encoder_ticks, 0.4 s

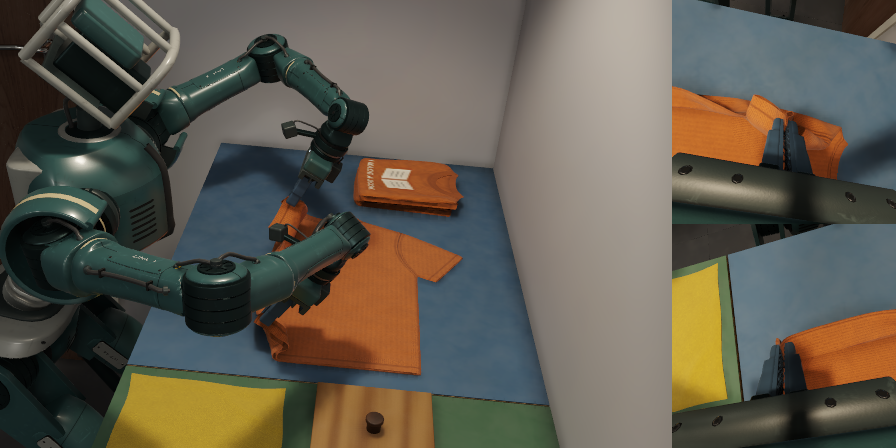R joints 103 32 -105 96 -50 98 -118, 357 -128 864, -57 -1 -82, 0 100 -1, 4. L joints 115 39 -106 100 131 -102 56, 365 174 927, -45 2 -89, 6 100 0, 4. Torso joints 246. Base. Camera 473 -1214 1708, -1 86 -51, 100 6 8
3224,2414,852,3144,1483,3167,700,4,3359,2497,837,3189,3535,886,2684,4,246,0,0,2048

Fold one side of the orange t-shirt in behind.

3239,2433,841,3201,1493,3142,725,0,3367,2518,841,3240,3544,898,2713,5,247,19,0,2048
